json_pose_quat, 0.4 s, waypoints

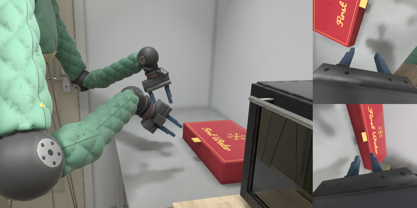R 565 -178 149, 79 3 -61, 61 -6 79, 30. L 587 25 193, 30 -10 -95, -95 -6 -30, 60. Base. Camera 199 -1071 506, 30 92 -26, 95 -31 1
{"right": {"position": [0.565, -0.178, 0.149], "rotation": [0.293, 0.648, 0.620, 0.331], "gripper": 0.030}, "left": {"position": [0.587, 0.025, 0.193], "rotation": [0.069, -0.712, 0.683, -0.146], "gripper": 0.060}, "base": [0.000, 0.000, 0.000]}

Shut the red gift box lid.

{"right": {"position": [0.545, -0.202, 0.172], "rotation": [0.212, 0.671, 0.646, 0.297]}, "left": {"position": [0.580, 0.020, 0.196], "rotation": [0.079, -0.725, 0.669, -0.144]}, "base": [0.000, 0.000, -0.001]}
